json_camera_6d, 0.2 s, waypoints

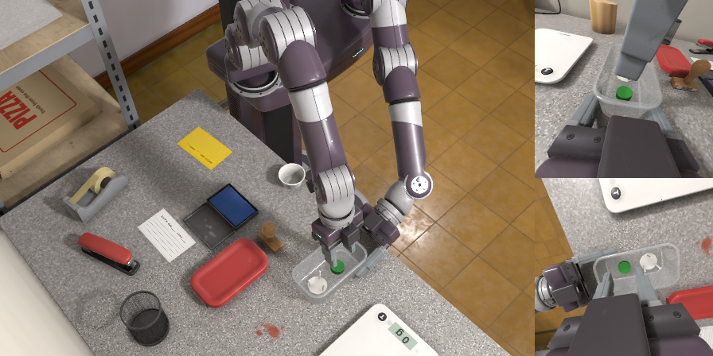R 150 154 1288, 14 65 74, -77 54 -33, 41. L 171 177 1353, -69 73 -4, -66 -59 47, 77. Camera 1233, -6 -58 -82
{"right": {"position": [0.150, 0.154, 1.288], "rotation": [0.619, 0.531, -0.579, -0.774, 0.540, -0.332], "gripper": 0.041}, "left": {"position": [0.171, 0.177, 1.353], "rotation": [-0.314, -0.349, -0.883, -0.655, -0.594, 0.467], "gripper": 0.077}}

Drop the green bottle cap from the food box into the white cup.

{"right": {"position": [0.151, 0.165, 1.307], "rotation": [0.646, 0.481, -0.593, -0.746, 0.562, -0.357], "gripper": 0.041}, "left": {"position": [0.171, 0.177, 1.354], "rotation": [-0.313, -0.347, -0.884, -0.656, -0.594, 0.466], "gripper": 0.067}}
